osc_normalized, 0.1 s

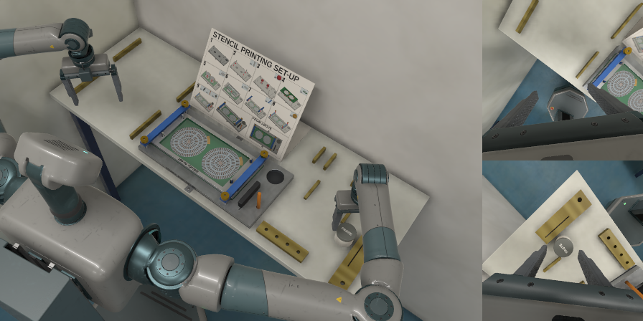R 495 -543 95, 0 0 -100, -49 87 0, 80. L 483 323 209, 0 0 -100, 57 -82 0, 128. Base. Camera -203 -545 1339, 50 26 -83, 46 -89 0

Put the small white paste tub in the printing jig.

[-0.002, -0.002, -0.019, 0.000, 0.000, 0.000, -0.25, 0.000, 0.000, 0.000, 0.000, 0.000, 0.000, -1.00, 0.000, 0.000, 0.000]
